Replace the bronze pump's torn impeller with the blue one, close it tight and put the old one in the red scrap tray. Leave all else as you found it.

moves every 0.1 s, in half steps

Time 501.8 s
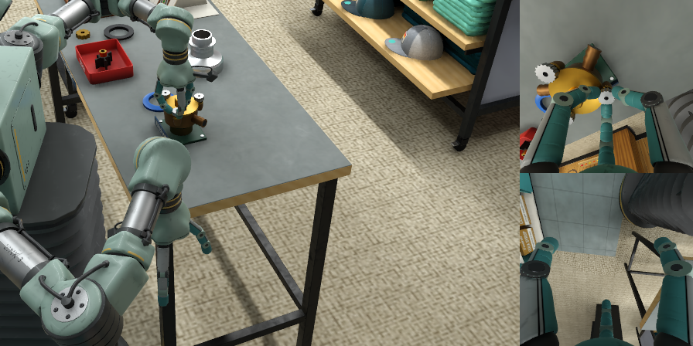C540 R466744471500600500497500600142t500418647i571541647m429541647e444705407 L458766621500600501523501403019t500518646i515490646m484491646e406712668

L497496498499656502500
L497496498499656502500
L499498497499654502500
L498498496500654500500
L498496496500646500500
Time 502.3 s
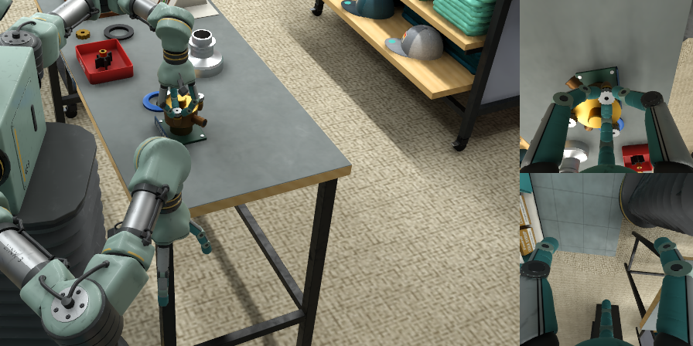C540 R466744471500600500497500600142t500418647i571541647m429541647e444705407 L458766621500600500422500437019t500518646i514490646m484491646e406710668

L497496498500606500500
Li490511494m514506494
L497498498500520500500
hold
hold
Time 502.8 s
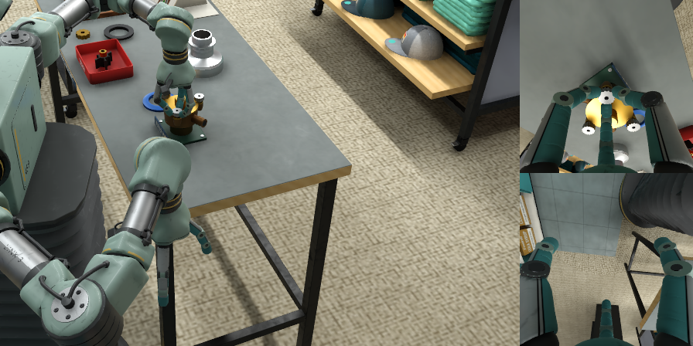C540 R467744471500600500497500600142t500418647i571541647m429541647e444705407 L458765621500600500405500468019t500518646i515491646m485491646e406709668

hold
L498496496t500495498i494505497m507504497
L498494496500490500500t500501500i499500500m500501500
L498492496500450500500t500502500i501499500m499499500
L498490496498402499500t500503500i503499500m498499500
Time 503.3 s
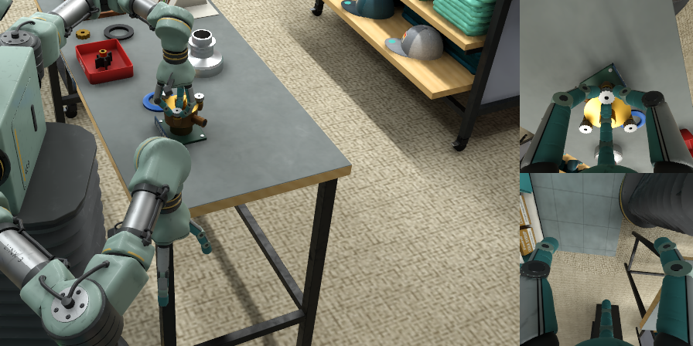C540 R467744471500600500497500600142t500418647i571541647m429541647e444705407 L458765621500600500408500461022t500519647i516490647m483490647e406709668

L498492499498364499500
L498494499498350499500t500501500
L498496499500346500500m500501499
L498498499500346500500
L498498499500346500500
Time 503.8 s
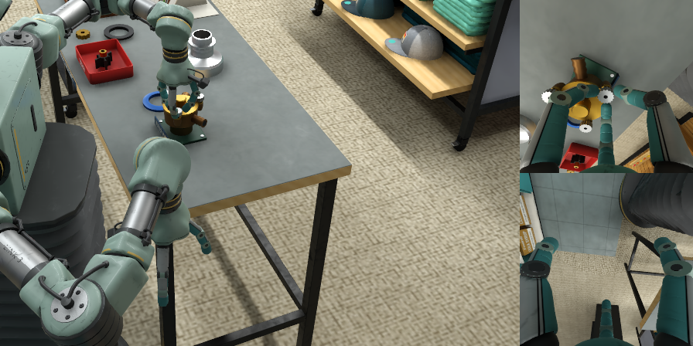C540 R466744471500600500497500600142t500418647i571541647m429541647e444705407 L458764621500600500498500400026t500521646i518490646m482489646e406711668

L498498499500344500500
L498496499500344500500e505504499
L497498498500346500500m499500500
L498496499500346500500
L498498499500346500500
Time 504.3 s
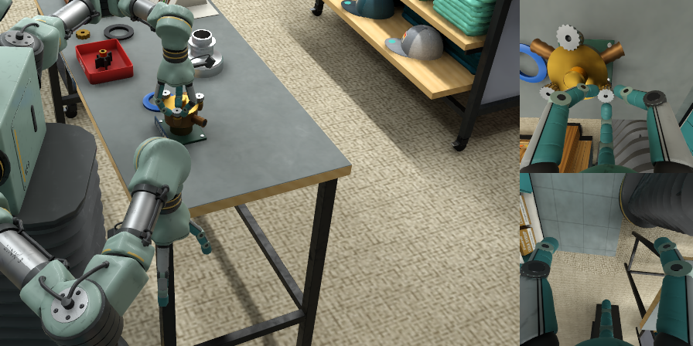C540 R466745471500600500497500600142t500418647i571541647m429541647e444705407 L458764621499600500584500445026t500521646i518490646m482490646e406713668

L498498499500346500500t500501500
L498498499501346498500
L497498498500346500500
L498496499500346500500
L498498499500344500500i501500500
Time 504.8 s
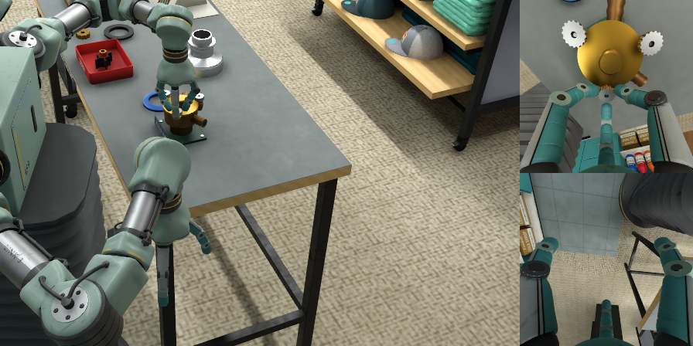C540 R466744471500600500497500600142t500418647i571541647m429541647e444705407 L458764621500600500586500551027t500522646i518489646m481490646e407716668

L498498499500344500500
L498498499500344500500m500499500
L498498499500346500500
L498500499500346500500
L497502498500354500500t500496500i496502500m503502500
